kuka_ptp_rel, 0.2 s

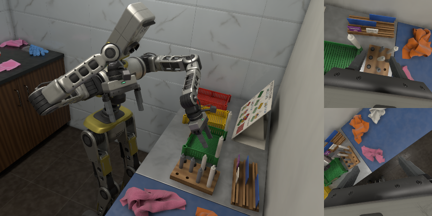R joints 127 64 -81 104 -83 111 50, 408 -332 442, 42 -7 -91, -17 -98 0, 110. L joints 107 6 -110 77 76 -72 -93, 588 10 214, 56 12 -82, 20 -98 0, 66. Torso joints 468. Base. Camera 920 -898 936, -47 71 -52, 80 59 9

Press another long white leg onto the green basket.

R: PTP_REL {A1 -0.01, A2 -0.07, A3 -0.02, A4 -0.03, A5 -0.01, A6 -0.01, A7 0.03}
L: PTP_REL {A1 -3.00, A2 -3.91, A3 -0.46, A4 -4.21, A5 -1.44, A6 0.84, A7 0.78}
